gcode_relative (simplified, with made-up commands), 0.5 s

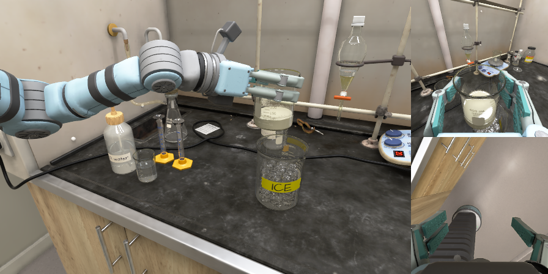R 553 -212 206, 0 0 -100, 0 -100 0, 120. L 525 450 259, 93 27 -27, 28 -96 2, 79. Camera 318 -11 400, 12 88 -46, 99 -16 -5

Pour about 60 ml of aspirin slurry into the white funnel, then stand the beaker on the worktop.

T2 G91 G1 X-28.5 Y92.7 Z24.6 A-5.5 B3.2 C15.7 S65.7
